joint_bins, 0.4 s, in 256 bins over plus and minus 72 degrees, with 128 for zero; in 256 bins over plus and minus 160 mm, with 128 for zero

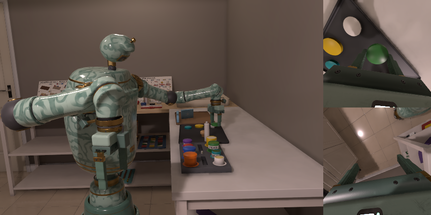R joints 97 98 -77 102 136 -125 48, 341 -563 192, 1 0 -100, -1 100 0, 110. L joints 54 56 -27 68 103 -126 -96, 504 541 55, -1 0 -100, 69 -72 -1, 58. Torso joints 308. Base. Camera 655 -1161 490, -28 94 -19, 96 28 -4

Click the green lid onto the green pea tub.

128 128 128 128 128 128 128 255 130 129 127 130 132 124 132 111 128 128 128 128
